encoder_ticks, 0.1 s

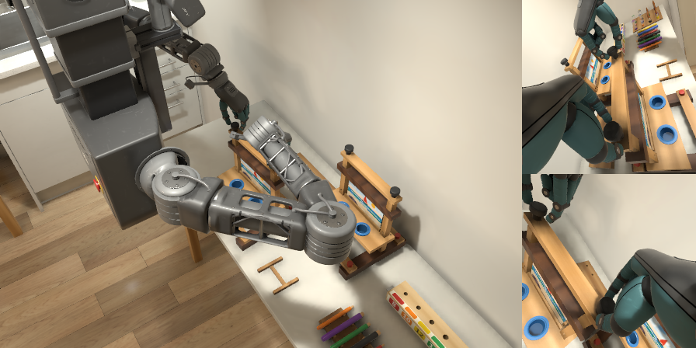R joints 88 54 -96 140 51 -65 61, 389 -78 314, 0 0 -100, 84 54 0, 13, tips 15 26 124, 15 65 125, 6 45 63, -10 43 56. L joints 94 68 -103 138 80 -46 7, 370 121 315, 0 0 -100, -43 90 0, 20, tips 15 -22 124, 15 -71 126, 7 -43 74, -10 -40 66. Torso joints 558. Base. Camera -153 -947 1366, 34 59 -73, 85 -52 -3
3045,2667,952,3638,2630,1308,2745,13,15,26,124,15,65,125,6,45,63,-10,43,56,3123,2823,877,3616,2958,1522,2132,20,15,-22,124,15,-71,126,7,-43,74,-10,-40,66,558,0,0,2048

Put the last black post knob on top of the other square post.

3049,2682,951,3629,2664,1356,2659,18,14,23,124,15,68,125,6,45,63,-10,43,56,3122,2823,878,3614,2969,1524,2115,21,15,-22,124,15,-70,125,7,-44,74,-10,-40,66,558,0,0,2048
